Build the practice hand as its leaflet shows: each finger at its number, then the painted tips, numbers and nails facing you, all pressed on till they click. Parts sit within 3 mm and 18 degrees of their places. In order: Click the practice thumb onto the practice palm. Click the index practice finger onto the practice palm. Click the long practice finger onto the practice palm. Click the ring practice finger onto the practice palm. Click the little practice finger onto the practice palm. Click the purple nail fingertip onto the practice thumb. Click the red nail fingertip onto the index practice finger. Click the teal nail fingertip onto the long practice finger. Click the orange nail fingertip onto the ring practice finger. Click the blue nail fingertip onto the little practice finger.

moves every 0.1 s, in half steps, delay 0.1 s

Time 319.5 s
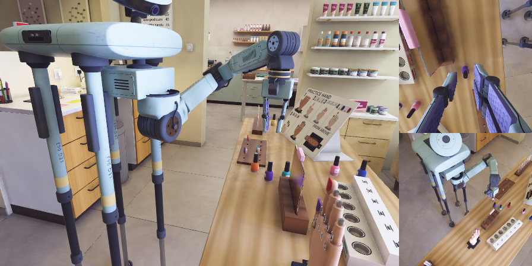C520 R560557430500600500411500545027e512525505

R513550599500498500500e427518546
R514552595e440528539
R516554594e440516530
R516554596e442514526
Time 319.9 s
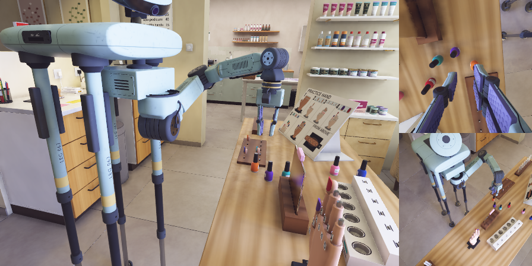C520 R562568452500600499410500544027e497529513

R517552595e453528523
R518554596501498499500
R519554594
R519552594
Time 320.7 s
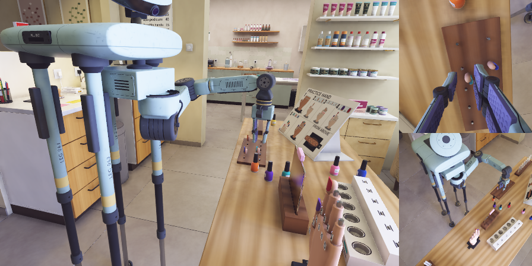C520 R569590491500600499410500543027e484543520

hold
hold
hold
hold
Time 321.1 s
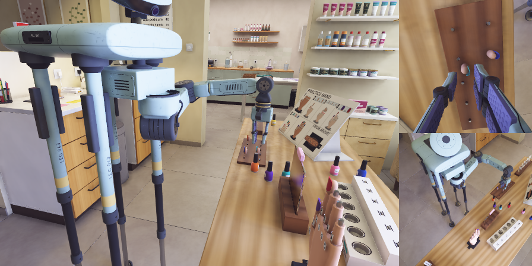C520 R569592494500600499410500543027e484544520

R501522499
R501542499
R500552500
R500544500
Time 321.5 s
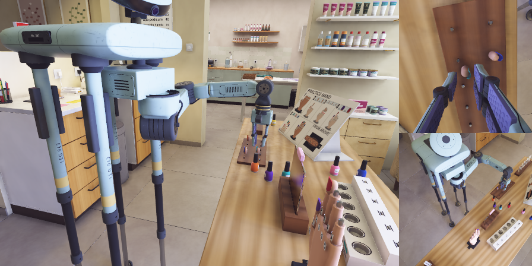C520 R570598494500600500410500543027e484547521

R499528499
hold
hold
R500498500500502500473
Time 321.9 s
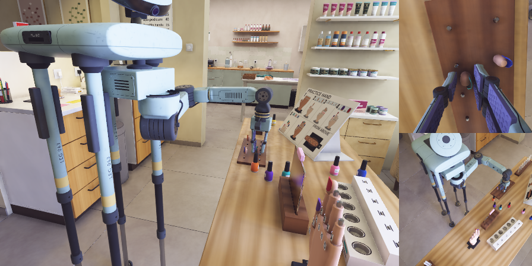C520 R569603494500600500410500543027e483549521

hold
hold
hold
hold
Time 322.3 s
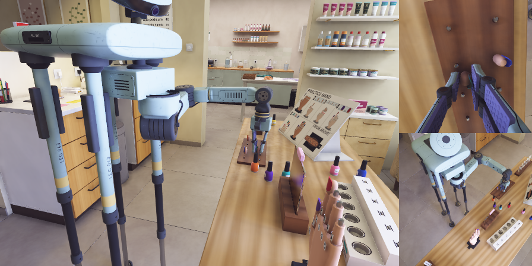C520 R569602494500600500410500544017e483549521

hold
hold
hold
hold
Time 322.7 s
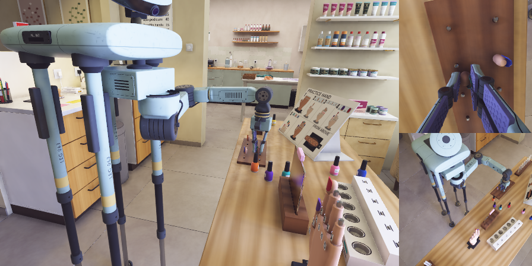C520 R569602494500600500410500544016e483549521

hold
R500480500
R500456500
R497436489500496500500
R495426474500494500500
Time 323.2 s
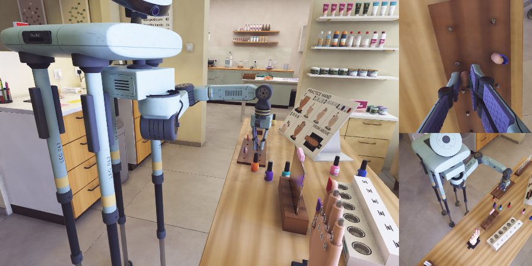C520 R569596494500600500410500543016e484545521

R489426452501494501500
R485430433501492501500
R481436418500492500500
R480442413499492501500
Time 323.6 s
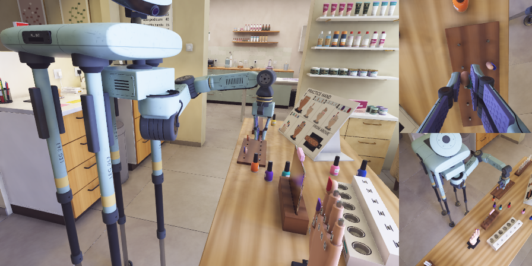C520 R567581482500600501408500538016e486536518

R480446408499492501500
R481454406499492501500
R482456401499492501500
R484460401500492500500
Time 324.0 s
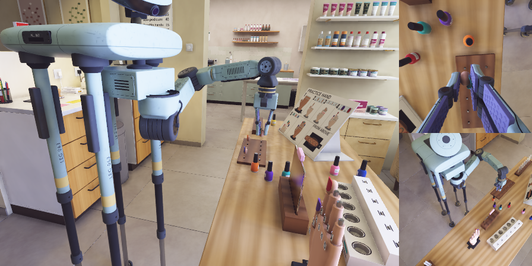C520 R563570462500600501406500533016e493526514

R486462399499492499500
R489464399497492500500e553470465
R490466398499492501500e570488463
R492466397499492501500e578494457
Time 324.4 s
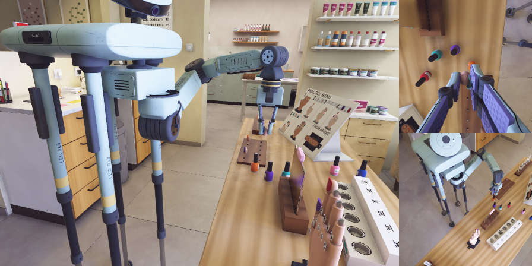C520 R560561441500600500404500527016e505520506

R492470397500494500500e578496452
R492470397499494499500e577494444
R493472398500492500500e573490437
R493472398499492501500
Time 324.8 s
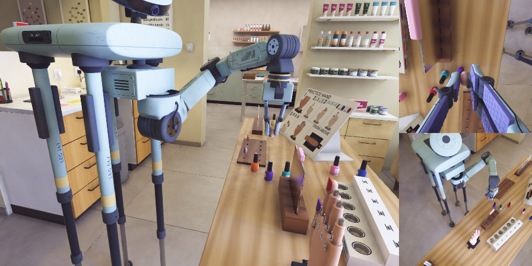C520 R559555418500600501402500522016e522518494

R494474397499492501500
R494474394499492499500e551474420
R496474395499492499500e556488414
R497476397499492499500e551488412
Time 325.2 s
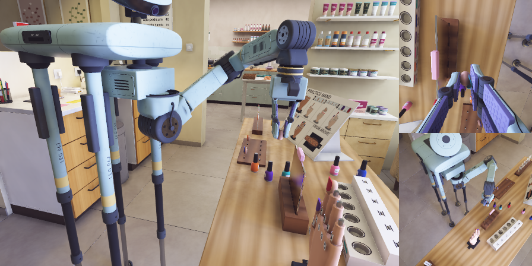C520 R557549396500600501401500516016e533512476

R500476397499492499500e551498406
R500478394499492499500e542496400
R504482395500492500500
R506482394499494499500e527496396
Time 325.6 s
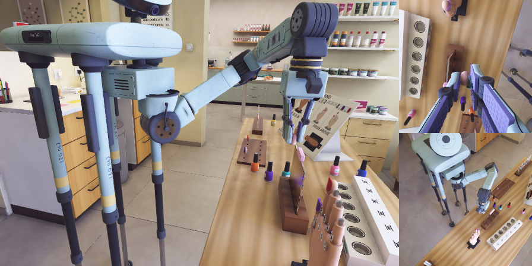C520 R558544374500600501400500510016e542510455

R507484393499494499500e528510391
R510488393499492499500e516506393
R510492395499492499500
R507492401499492499500
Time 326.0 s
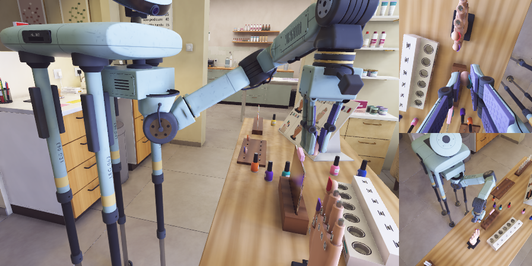C520 R559541351499600501400499504016e546510431

R505494419
R506496444497496497500
R505498470
hold
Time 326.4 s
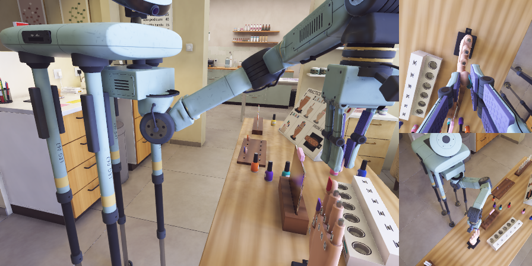C520 R561539335500600501400500500016e544510417

hold
hold
R500518500
R500534500
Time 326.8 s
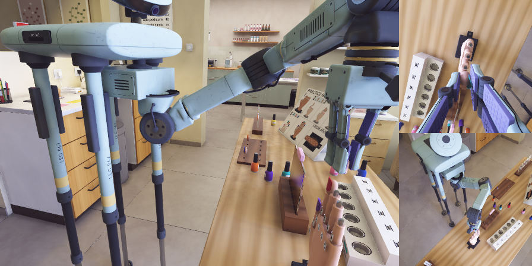C520 R561540335500600500400500500016e545511418

R501542501
R501536501
R500528500
R500518500
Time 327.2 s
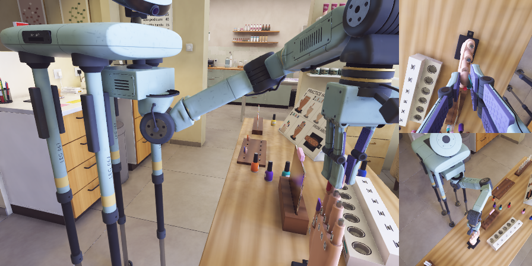C520 R561548335500600500400500500016e547514420

R500510500
hold
hold
hold
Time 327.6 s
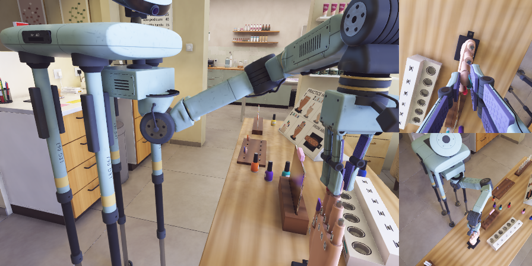C520 R561549335500600500400500500016e547514420

R500510500
R500516500
R501520501
R501524501
hold
